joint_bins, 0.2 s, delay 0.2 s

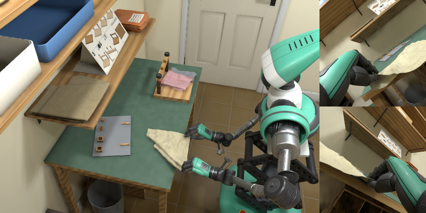R joints 9 7 -53 96 -96 -54 96, 487 46 18, 86 0 -50, 50 0 86, 0, tips 16 39 125, 23 49 125, 4 48 126, -12 47 122, -28 49 109. L joints 15 91 -58 129 -68 -52 137, 455 287 56, 73 -11 -67, -66 11 -74, 0, tips 14 -38 125, 21 -51 126, 4 -47 126, -13 -47 122, -28 -49 109. Torso joints 197. Base. Camera 360 1199 1286, 18 -72 -67, -97 -25 0

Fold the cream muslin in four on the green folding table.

125 131 130 137 135 132 121 0 128 128 128 128 128 128 128 128 128 128 128 128 128 128 128 128 128 128 128 128 128 128 0 128 128 128 128 128 128 128 128 128 128 128 128 128 128 128 128 128 128 128
